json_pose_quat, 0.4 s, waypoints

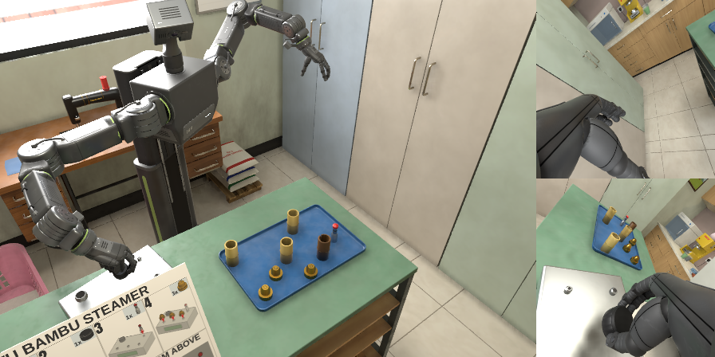R 280 -595 140, 1 1 -100, 87 50 2, 32, tips 13 14 104, 19 58 105, 4 59 105, -9 35 47, -19 35 42. L 413 389 296, 0 0 -100, -100 0 0, 81, tips 13 10 103, 18 -89 104, 3 -90 105, -11 -90 102, -24 -88 86. Base. Camera 915 -991 929, -36 70 -62, 89 45 -2
{"right": {"position": [0.280, -0.595, 0.140], "rotation": [0.001, 0.500, 0.866, 0.008], "gripper": 0.032, "thumb": [0.013, 0.014, 0.104], "index": [0.019, 0.058, 0.105], "middle": [0.004, 0.059, 0.105], "ring": [-0.009, 0.035, 0.047], "little": [-0.019, 0.035, 0.042]}, "left": {"position": [0.413, 0.389, 0.296], "rotation": [0.001, 0.707, -0.707, 0.000], "gripper": 0.081, "thumb": [0.013, 0.010, 0.103], "index": [0.018, -0.089, 0.104], "middle": [0.003, -0.090, 0.105], "ring": [-0.011, -0.090, 0.102], "little": [-0.024, -0.088, 0.086]}, "base": [0.000, 0.000, 0.000]}

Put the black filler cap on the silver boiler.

{"right": {"position": [0.213, -0.672, 0.140], "rotation": [0.000, 0.569, 0.822, 0.002], "gripper": 0.017, "thumb": [0.015, 0.050, 0.092], "index": [0.018, 0.040, 0.099], "middle": [0.004, 0.041, 0.098], "ring": [-0.009, 0.036, 0.047], "little": [-0.018, 0.035, 0.043]}, "left": {"position": [0.413, 0.390, 0.295]}}
